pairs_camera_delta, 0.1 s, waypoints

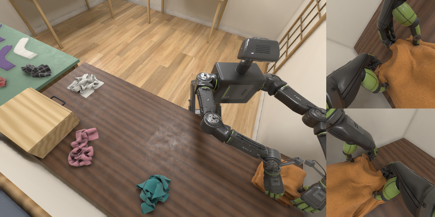R 564 392 750, 34 43 84, 4 88 -47, 56, tips 15 11 124, 21 82 125, 4 83 125, -12 83 122, -28 85 110. L 667 441 723, 9 57 82, 75 -58 32, 56, tips 15 -11 124, 21 -82 125, 4 -83 125, -13 -83 121, -27 -84 110. Base. Camera 886, 5 -56 -83

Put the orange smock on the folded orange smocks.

R: position x=-3 y=-11 z=-17 rotation rx=-0.3 ry=+0.2 rz=-0.3 grip=-1 thumb thumb_x=+0 thumb_y=+0 thumb_z=+0 index index_x=+0 index_y=+0 index_z=+0 middle middle_x=+0 middle_y=+0 middle_z=+0 ring ring_x=+0 ring_y=+1 ring_z=-1 little little_x=+0 little_y=+0 little_z=+0 | L: position x=-1 y=-11 z=-17 rotation rx=-0.3 ry=-0.4 rz=+0.1 grip=-1 thumb thumb_x=+0 thumb_y=+0 thumb_z=+0 index index_x=+0 index_y=+0 index_z=+0 middle middle_x=+0 middle_y=+0 middle_z=+0 ring ring_x=+0 ring_y=+0 ring_z=+0 little little_x=+0 little_y=+0 little_z=+0 | base forward=+0 left=+0 turn_left=+0.0
